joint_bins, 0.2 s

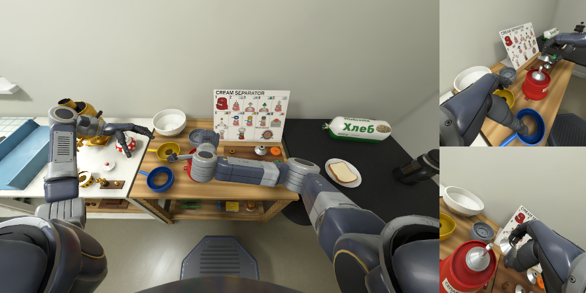R joints 5 53 -83 99 -7 -95 79, 498 56 220, 40 -1 -92, 92 -1 40, 37, tips 15 21 124, 24 73 125, 6 73 125, -10 41 61, -22 41 55. L joints 58 54 -41 64 84 -101 -29, 488 331 229, -32 -48 -82, -83 55 0, 96, tips 15 12 123, 21 -106 124, 4 -106 125, -13 -107 122, -28 -104 102. Torso joints 597. Base. Head 0 52. Camera 109 2 711, 61 0 -79, 0 -100 0

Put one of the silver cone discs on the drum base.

107 130 133 112 126 127 137 58 128 128 128 128 128 128 128 128 128 128 128 128 128 128 128 128 128 128 128 128 128 128 255 128 128 128 128 128 128 128 128 128 128 128 128 128 128 128 129 128 128 128 128 128
